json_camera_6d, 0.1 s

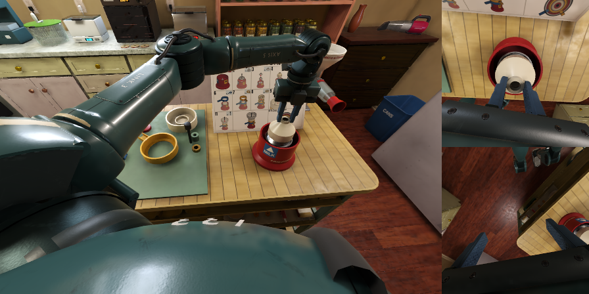R 362 56 171, 0 67 74, -86 -38 34, 110. L 211 -95 542, 0 67 75, 100 6 -6, 30. Base. Head 31 48. Camera 527, 0 -67 -74
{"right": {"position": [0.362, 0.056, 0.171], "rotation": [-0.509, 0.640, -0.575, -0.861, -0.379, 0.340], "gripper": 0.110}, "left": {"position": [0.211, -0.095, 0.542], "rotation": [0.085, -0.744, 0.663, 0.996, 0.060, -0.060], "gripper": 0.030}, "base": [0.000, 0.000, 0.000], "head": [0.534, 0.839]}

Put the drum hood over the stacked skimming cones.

{"right": {"position": [0.362, 0.056, 0.171], "rotation": [-0.509, 0.640, -0.575, -0.861, -0.379, 0.340], "gripper": 0.110}, "left": {"position": [0.211, -0.086, 0.552], "rotation": [0.084, -0.744, 0.663, 0.996, 0.060, -0.060], "gripper": 0.000}, "base": [0.000, 0.000, 0.000], "head": [0.533, 0.838]}
